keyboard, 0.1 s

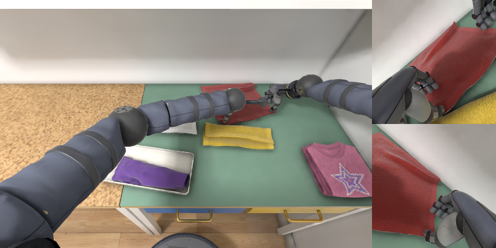R 368 571 555, -2 100 1, -8 -1 100, 37, tips 14 21 124, 21 73 126, 4 72 125, -12 72 121, -28 74 109. L 161 572 494, 1 100 1, -3 1 -100, 37, tips 15 -21 124, 21 -73 126, 4 -72 125, -13 -73 122, -28 -75 109. Base. Head 5 52. Camera 1402, 0 79 62, 100 0 0

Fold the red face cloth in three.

R> f3 L> f2
